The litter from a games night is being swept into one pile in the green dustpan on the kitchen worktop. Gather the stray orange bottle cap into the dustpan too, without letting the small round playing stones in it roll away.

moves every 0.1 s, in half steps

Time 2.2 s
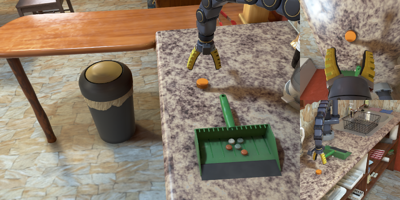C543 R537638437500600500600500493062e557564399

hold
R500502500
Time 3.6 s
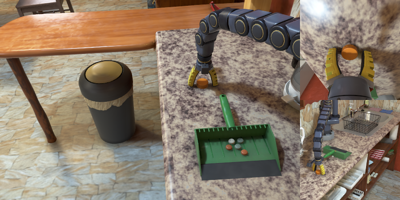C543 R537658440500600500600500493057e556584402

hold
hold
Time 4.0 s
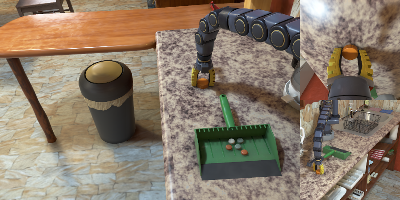C543 R537657440500600500600500493037e556583402

hold
R499506498500500500491
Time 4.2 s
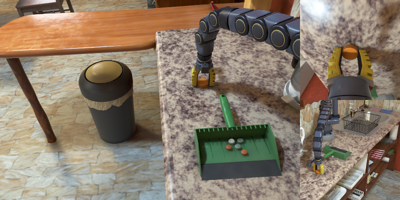C543 R537657440500600500600500493037e556583402

hold
hold
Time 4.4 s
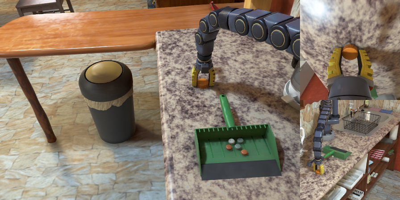C543 R537657440500600500600500493036e555583402

hold
hold
R500494496
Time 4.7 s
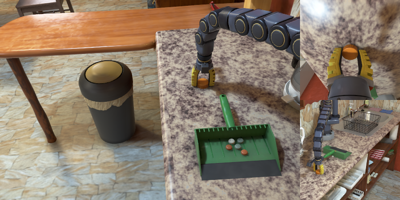C543 R537657440500600500600500493036e556583402

R499478491
R500452479500504500500
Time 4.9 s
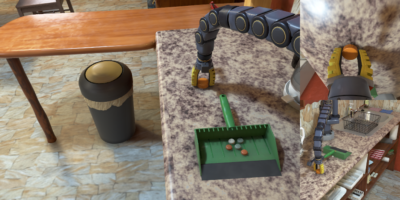C543 R537655439500600500600500493036e555580401

R500434461500508500504
R500434437500512500500
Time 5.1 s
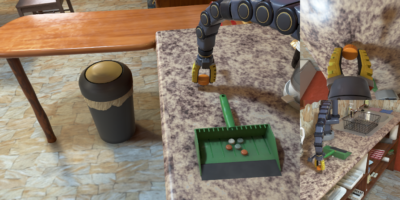C543 R537648435500600500600500490036e556571399

R499444419500516500500
R501456407497518499500
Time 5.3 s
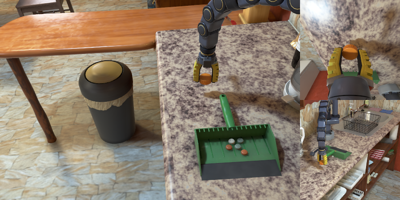C543 R537642427500600501599501484036e557560395

R500466401497520499500
R498474397500522500500
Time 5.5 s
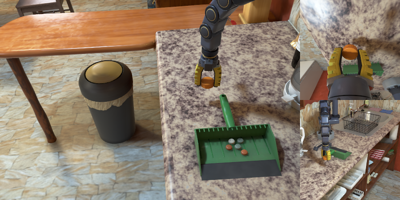C543 R537638416500600500597500477036e559552390

R498482394500520500500
R501488395497520499500
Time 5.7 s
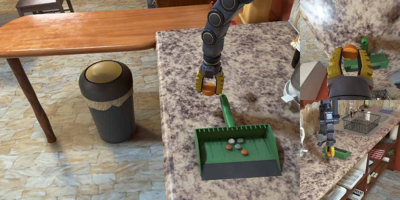C543 R536636405500600501595501470036e559547385

R500494393497522499500
R499502392499522498500
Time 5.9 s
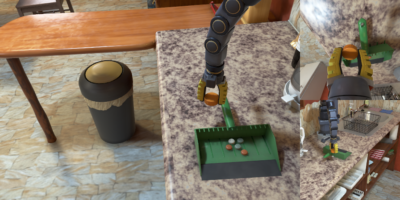C543 R536635393500600500593500463036e557543378

R498508394500520500500
R499514403498520501500
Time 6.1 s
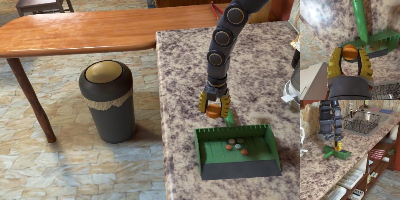C543 R536636382500600500590500456036e554541371

R501516414498520501500
R499516436500516500500
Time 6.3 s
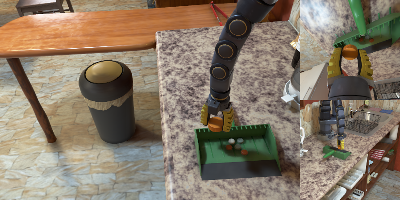C543 R536638372500600500586500449036e551541364

R502514455500512500500
R498510473
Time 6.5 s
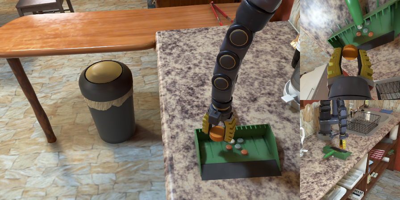C543 R536639367500600500584500445036e549542360

R500506484500504500500
hold
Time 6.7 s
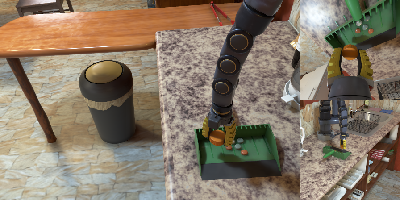C543 R536640365500600500583500444036e548543359

hold
R500500500
hold
R500502500
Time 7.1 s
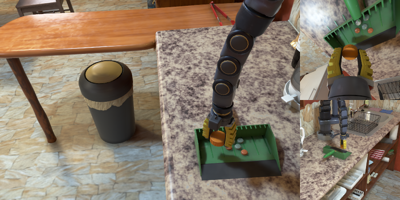C543 R536640365500600500583500444036e548543359

R502512503
R503526505
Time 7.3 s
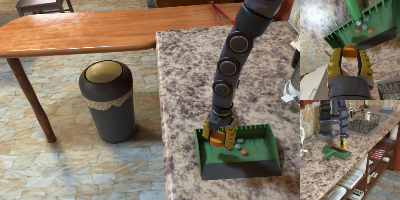C543 R536641365500600500583500444036e548544359

R503542505
R502556503
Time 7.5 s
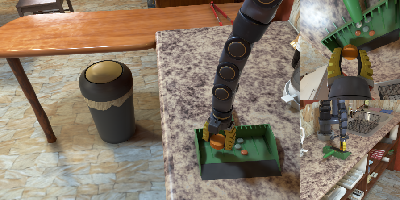C543 R536646366500600500583500444036e546547360

R501552502
R500540500
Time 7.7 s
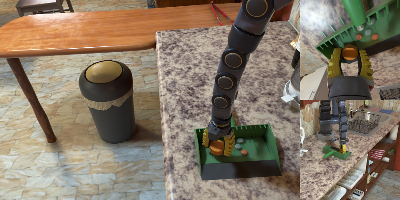C543 R536651366500600500583500444036e544553362

R500526500
R500516500
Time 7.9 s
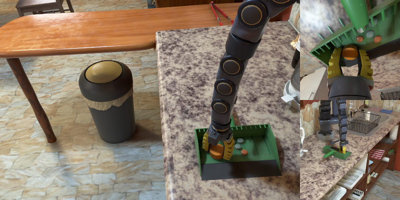C543 R536655366500600500583500444036e543556362

R498506501
hold
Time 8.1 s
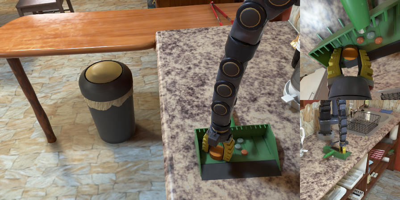C543 R536656366500600500583500444036e543557362

hold
hold
R500500500500500500510
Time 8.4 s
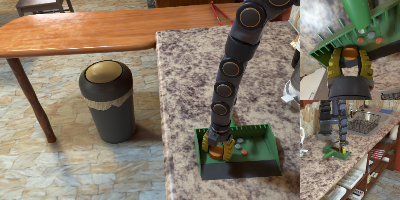C543 R536656366500600500583500444036e543557362

R500500500500500500508
hold
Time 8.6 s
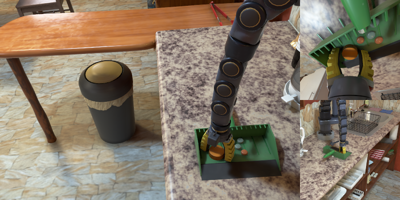C543 R536656366500600500583500444046e543557362

hold
R500496500
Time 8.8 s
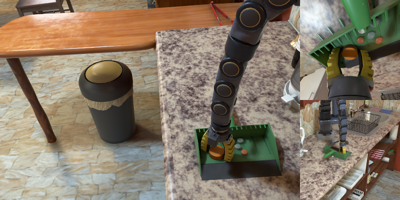C543 R536656366500600500583500444044e543557362

R500486500
R500468500
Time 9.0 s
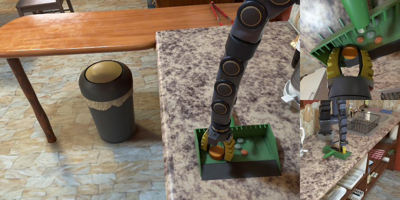C543 R536654366500600500583500444044e543555362

R500448500
R500428500500500500520
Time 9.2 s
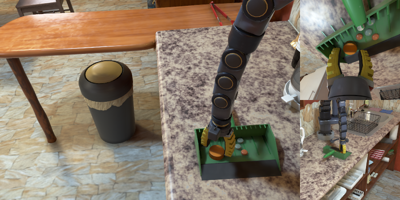C543 R536649366500600500583500444044e545550361

R502408499
R502404499499500498535
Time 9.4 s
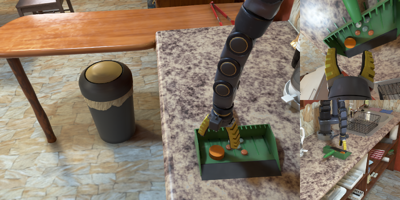C543 R536639366500600500583501444064e549542359

R502414499
R500434500500500500508
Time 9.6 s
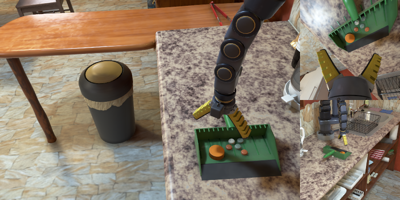C543 R536630366500600500583500444085e553534357

R500456500
R500476500
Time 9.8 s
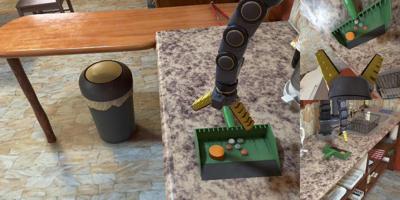C543 R536624366500600500583501444088e555530355

hold
hold
